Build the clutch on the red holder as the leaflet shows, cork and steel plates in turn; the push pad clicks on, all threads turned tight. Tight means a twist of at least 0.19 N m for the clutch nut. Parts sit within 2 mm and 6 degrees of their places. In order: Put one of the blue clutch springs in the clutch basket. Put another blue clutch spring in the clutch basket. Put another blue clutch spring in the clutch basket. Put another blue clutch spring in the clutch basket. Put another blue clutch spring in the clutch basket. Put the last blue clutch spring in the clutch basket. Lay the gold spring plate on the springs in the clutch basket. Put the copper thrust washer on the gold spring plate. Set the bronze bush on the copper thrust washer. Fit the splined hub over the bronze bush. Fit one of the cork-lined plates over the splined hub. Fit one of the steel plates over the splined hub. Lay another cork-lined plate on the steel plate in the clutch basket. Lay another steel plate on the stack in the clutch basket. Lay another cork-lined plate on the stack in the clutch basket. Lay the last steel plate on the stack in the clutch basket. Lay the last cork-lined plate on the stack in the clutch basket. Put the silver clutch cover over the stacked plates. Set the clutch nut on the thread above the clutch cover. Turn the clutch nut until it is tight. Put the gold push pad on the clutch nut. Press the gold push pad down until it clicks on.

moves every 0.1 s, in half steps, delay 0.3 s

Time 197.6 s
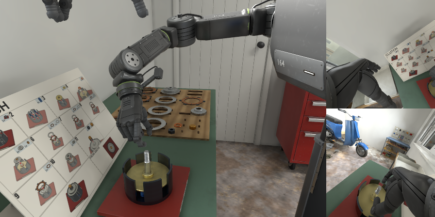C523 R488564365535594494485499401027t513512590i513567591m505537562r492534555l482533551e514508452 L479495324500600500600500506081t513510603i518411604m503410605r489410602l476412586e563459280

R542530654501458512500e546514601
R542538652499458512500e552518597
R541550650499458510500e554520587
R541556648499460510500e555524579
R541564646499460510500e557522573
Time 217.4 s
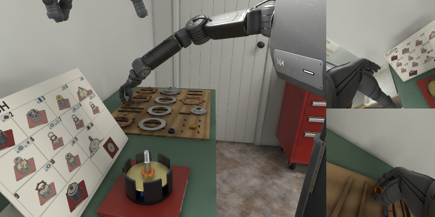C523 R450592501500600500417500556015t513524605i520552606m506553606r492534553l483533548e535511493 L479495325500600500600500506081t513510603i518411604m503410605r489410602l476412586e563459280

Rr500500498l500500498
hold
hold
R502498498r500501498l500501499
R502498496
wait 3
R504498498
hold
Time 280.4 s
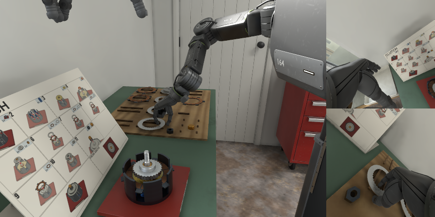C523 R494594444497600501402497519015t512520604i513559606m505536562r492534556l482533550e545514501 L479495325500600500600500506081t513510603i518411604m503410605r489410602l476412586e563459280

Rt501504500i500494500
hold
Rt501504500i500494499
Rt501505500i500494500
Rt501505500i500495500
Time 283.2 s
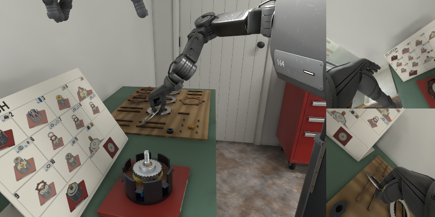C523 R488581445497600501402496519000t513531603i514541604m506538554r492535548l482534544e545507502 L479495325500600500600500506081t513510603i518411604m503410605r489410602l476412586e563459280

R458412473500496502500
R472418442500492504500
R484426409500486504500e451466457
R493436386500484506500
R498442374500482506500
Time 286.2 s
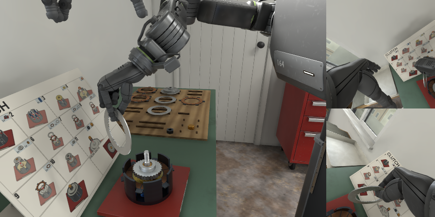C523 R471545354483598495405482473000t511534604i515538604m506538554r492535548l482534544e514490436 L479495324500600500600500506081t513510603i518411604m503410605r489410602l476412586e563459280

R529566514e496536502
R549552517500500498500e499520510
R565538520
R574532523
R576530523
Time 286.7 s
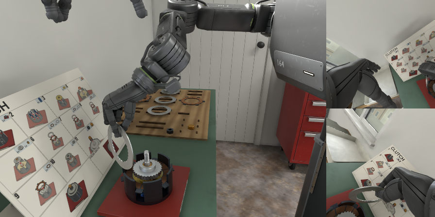C523 R472556355483598495405482474000t511534604i515538604m506538554r492535548l482534544e513497437 L479495324500600500600500506081t513510603i518411604m503410605r489410602l476412586e563459280

R574536523i501496498
R569544520i501494497
R561552518e500528500 Le496500500
R551558515
R537556512
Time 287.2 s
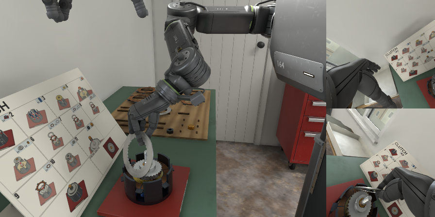C523 R483563359483598495405483474000t509534604i515539604m506538554r492535548l482534544e513500440 L479495324500600500600500506081t513510603i518411604m503410605r489410602l476412586e563460280

R524554506
R512540505
R506530504
hold
hold
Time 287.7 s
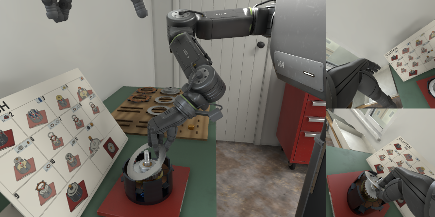C523 R494574362483598495405483474000t509533604i515540604m506538554r492535548l482534544e513506440 L479495324500600500600500506081t513510603i518411604m503410605r489410602l476412586e563460280

R502500502
hold
hold
hold
hold
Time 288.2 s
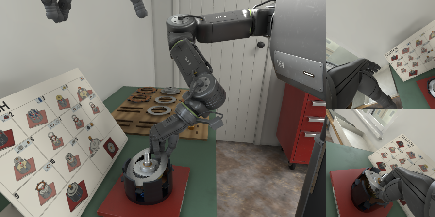C523 R494578362484599495405483474000t509533604i515540604m506538554r492535548l482534544e513509440 L479495324500600500600500506081t513510603i518411604m503410605r489410602l476412586e563460280

R502498504t503505499i501494498
Rt501502500i500498500
R502498506t500499500i500500499
Rt500499500i500500499
Rt500499499i500500499
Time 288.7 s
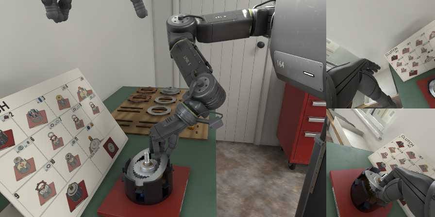C523 R494578362484599495405483474000t509533604i515541605m506538554r492535548l482534544e513509440 L479495324500600500600500506081t513510603i518411604m503410605r489410602l476412586e563460280

Rt500499499i500501499
Rt501495500i499508499m500500501r500500501l500500501
Rt503491500i499515498m500499504r500498502l500498502
Rt504490500i499514498m500499506r500499505l500499504
Rt504493500i499509500m500499504
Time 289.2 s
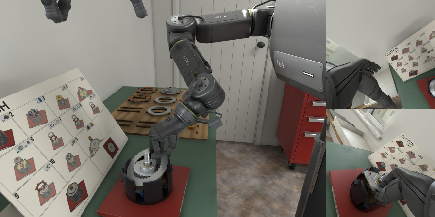C523 R494578362484599495405483474000t509530603i514543605m506538554r492535548l482534544e513509440 L479495324500600500600500506081t513510603i518411604m503410605r489410602l476412586e563460280

Ri499508502m500499503r500500503l500500503
R498500500t501499501i499508502m500500503r500500503l500500503
Rt500508500i500503502m500501501r500500501l501500501
Rt500511499i500501501m500500498r500500498l501501498
R500500500
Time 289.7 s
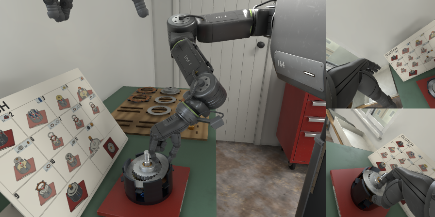C523 R495578362484599495405483474011t514519604i514551603m506536560r492534554l482533549e513509440 L479495324500600500600500506081t513510603i518411604m503410605r489410602l476412586e563460280

R504500502t499498501i498506502m499500502r500500502l500500501
R508500503t499495501i498507502m500500502r500500502l500499502
R510500503t499495501i498509503m500500502
R510496505t500497500i499508502r500500501l500500501
R508482505t499497500i499508501m500501501e500486498
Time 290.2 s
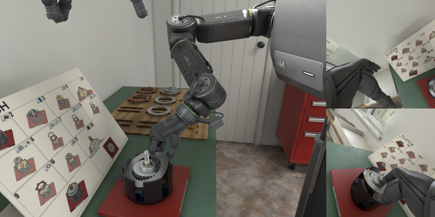C523 R495578362484599495405483474005t513525604i513550604m505536561r492534554l482533549e513509440 L479495324500600500600500506081t513510603i518411604m503410605r489410602l476412586e563460280

R506464506e498470504
R506436504t500501500e496446502
R506418502i500499500e500422500
R504416502i500496500e502422500
R504432502t500501500e504438498
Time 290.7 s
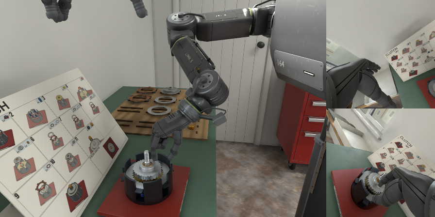C523 R496575363484599495405483474015t512521605i512560606m506537562r492534555l482533550e513507440 L479495324500600500600500506081t513510603i518411604m503410605r489410602l476412586e563459280

R502458502e502466504
hold
hold
hold
hold
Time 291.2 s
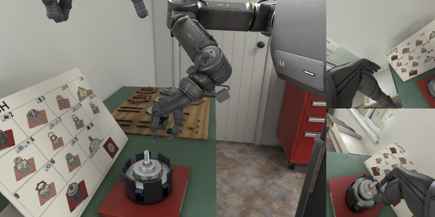C523 R496563363484599495405483474011t513523605i512556606m506537562r492534556l482533550e513495441 L479495324500600500600500506081t513510603i518411604m503410605r489410602l476412586e563459280

hold
Rt500499500i500501500
Rt500492501i500509501
Rt500483501i499518501
Rt500472499i499521500
Ri500519498
Rt500486498i501514497
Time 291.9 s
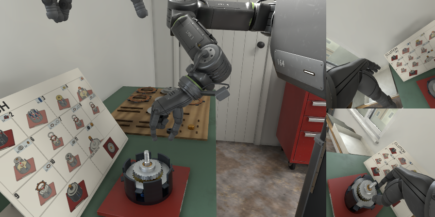C523 R496562363484599495405483474018t512518605i512562607m506537562r492534556l482533550e513495441 L479495324500600500600500506081t513510603i518411604m503410605r489410602l476412586e563459280

Rt500493499i501510498
Rt500495499
hold
hold
R501498512
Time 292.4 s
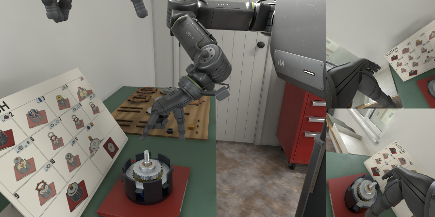C523 R496562363484599495405483474059t512491604i512588604m506537562r492534556l482533550e513495441 L479495324500600500600500506081t513510603i518411604m503410605r489410602l476412586e563459280

R498498528500498500500i500499500
R490500563500494500500t500506501i500494500e506480562
R482500601502490498500t500510500i500489493e516470595
R474500634502488498500t500512495i500489490e528468630
R472502654502486496500t500513488i500490487e544476656
R474502664502486496500t501511488i501491492e561484667
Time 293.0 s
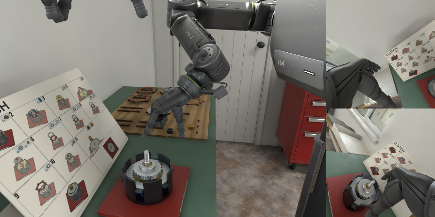C523 R496562366484599495405483473057t512491604i512584605m506537562r492534556l482533550e513494445 L479495324500600500600500506081t513510603i518411604m503410605r489410602l476412586e563459280

R478504668502486494500t501510491i501497496e576488666
R486508667502484494500t500503496i500497499e595510668
R494510667502484494500t500502499i500498500e613532665
R500514668502484496500t500503500e628546654
R505516670502484496500t500509499i501493498m500500498r500500498l500500498e641554637
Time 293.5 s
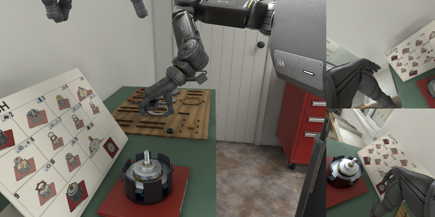C523 R490563394486599495408485464029t513511592i513567592m506537562r492534556l482533550e522489473 L479495324500600500600500506081t513510603i518411604m503410605r489410602l476412586e563459280

R513520670502484498500t500503499i501497499m500499500r499500500l500500499e650550619
R520522667504484498500t500499500i500501500l500500501e650548595
R528524665504484498500m500500501r500500501l500500501e649540577
R534526662504484496500e644536559
R540526662504484496500
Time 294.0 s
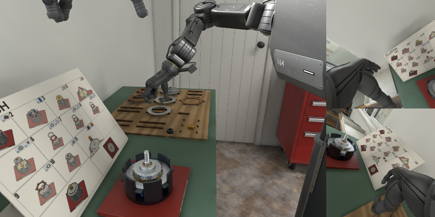C523 R489566427491599494412489454019t513518590i514561590m506537561r492534554l482533549e546497503 L479495325500600500600500506081t513510603i518411604m503410605r489410602l476412586e563459280

R546528659504482498500t500499500
R556530655504482498500
R564532650504482498500
R571534648504484496500
R577534645504484496500
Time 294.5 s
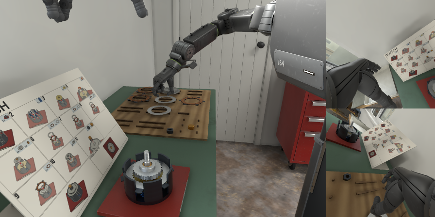C523 R495570455494600495416492446023t513515590i514564591m506537562r492534555l482533550e575504515 L479495325500600500600500506081t513510603i518411604m503410605r489410602l476412586e563459280

R583534643504482496500
R587534639504482498500
R594536632504482498500e567522490
R600538628504484498500e565528486
R602538622504484496500
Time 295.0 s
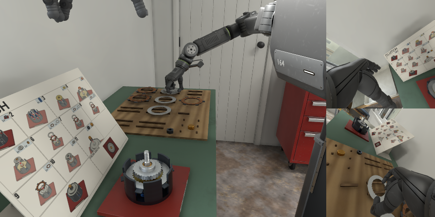C523 R509578488497600497423495436024t513514590i514564591m506537562r492534555l482533550e595508516 L479495325500600500600500506081t513510603i518411604m503410605r489410602l476412586e563459280

R602536618506484496500
R588532601504486496500
R571524578504488498500
R545516549
R526508526
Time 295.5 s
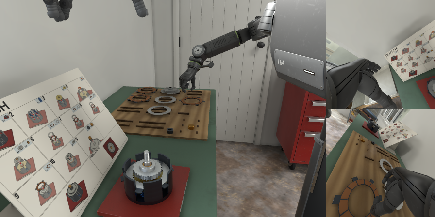C523 R528585513498600498430498428024t513514590i514564591m506537562r492534555l482533550e608513514 L479495325500600500600500506081t513510603i518411604m503410605r489410602l476412586e563459280

R511502509502498498500
hold
hold
hold
hold
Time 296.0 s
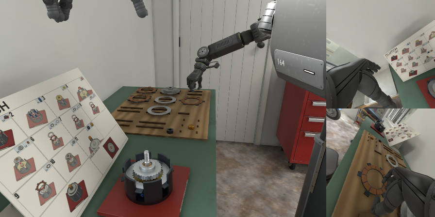C523 R537589524499600499434499425024t513514590i514564591m506537562r492534555l482533550e610514513 L479495325500600500600500506081t513510603i518411604m503410605r489410602l476412586e563459280

hold
R502496496
hold
hold
R502498498
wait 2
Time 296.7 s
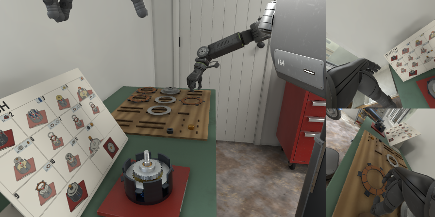C523 R537588524500600500434500425024t513514590i514564591m506537562r492534555l482533550e610514513 L479495325500600500600500506081t513510603i518411604m503410605r489410602l476412586e563459280

R504506496
R507516492
R511530487
R513540485
R511544489
R507540492502502500500
R506530496
R504520496
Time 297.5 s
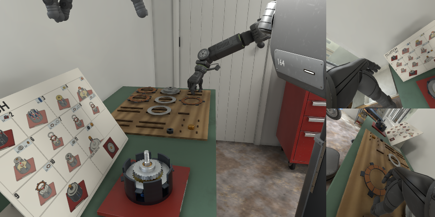C523 R538592523500600500434500425024t513514590i514564591m506537562r492534555l482533550e610515513 L479495325500600500600500506081t513510603i518411604m503410605r489410602l476412586e563459280

R502510498500500500500
hold
hold
Rt500502500i500498501
Rt500505500i500496501
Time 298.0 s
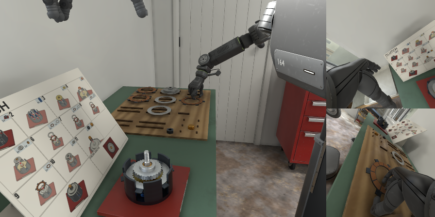C523 R539598522500600500434500425024t513514590i514564591m506537562r492534555l482533550e608516513 L479495325500600500600500506081t513510603i518411604m503410605r489410602l476412586e563459280

hold
Ri501496501
Rt501502500i501496501
Rt501502500i501496501
Rt501503500i500496501
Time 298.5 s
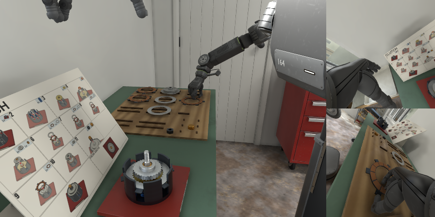C523 R538598522500600500434500425018t513518590i514561591m506537562r492534555l482533550e608516513 L479495325500600500600500506081t513510603i518411604m503410605r489410602l476412586e563459280

Rt500503500i500496500
Rt500499500i499500500
Rt500503499i500496499m500500499r500500499l500500499
Rm500500498r500500498l500500498
Rm500500497
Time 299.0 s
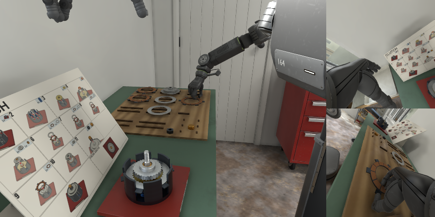C523 R538598522500600500434500425014t514520591i514557591m506537562r492534555l482533550e608516513 L479495325500600500600500506081t513510603i518411604m503410605r489410602l476412586e563459280

Rt500504499i501495499r500500498l501500498
Rm500500498
Rr500501498
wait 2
R504500500
R504496500
R504486500
R504476500
R502462498
